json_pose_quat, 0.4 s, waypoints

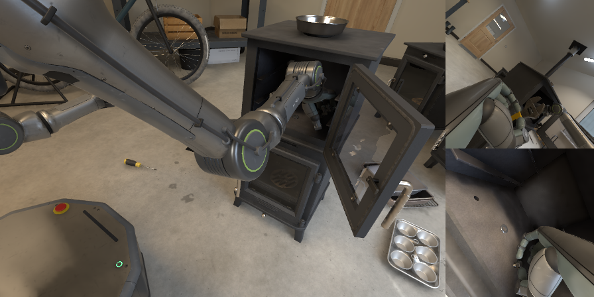R 813 -439 513, 15 -39 -91, 97 22 7, 6, tips 13 39 128, 29 70 130, 8 54 83, -12 50 74, -26 48 67. L 581 -13 599, 0 -100 0, -98 0 -18, 4, tips 20 -38 129, 22 -67 131, 8 -53 74, -12 -52 66, -26 -50 60. Camera 55 -580 921, 66 46 -59, 59 -81 3
{"right": {"position": [0.813, -0.439, 0.513], "rotation": [0.184, 0.617, 0.758, -0.105], "gripper": 0.006, "thumb": [0.013, 0.039, 0.128], "index": [0.029, 0.070, 0.130], "middle": [0.008, 0.054, 0.083], "ring": [-0.012, 0.050, 0.074], "little": [-0.026, 0.048, 0.067]}, "left": {"position": [0.581, -0.013, 0.599], "rotation": [0.453, 0.454, -0.543, 0.542], "gripper": 0.004, "thumb": [0.020, -0.038, 0.129], "index": [0.022, -0.067, 0.131], "middle": [0.008, -0.053, 0.074], "ring": [-0.012, -0.052, 0.066], "little": [-0.026, -0.050, 0.060]}}

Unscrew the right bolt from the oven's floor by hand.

{"right": {"position": [0.813, -0.439, 0.514], "gripper": 0.000, "thumb": [0.022, 0.045, 0.126], "index": [0.022, 0.063, 0.128], "ring": [-0.012, 0.049, 0.074], "little": [-0.025, 0.048, 0.067]}, "left": {"gripper": 0.000, "thumb": [0.023, -0.062, 0.116], "index": [0.028, -0.044, 0.113], "middle": [0.008, -0.053, 0.075], "little": [-0.025, -0.049, 0.061]}}
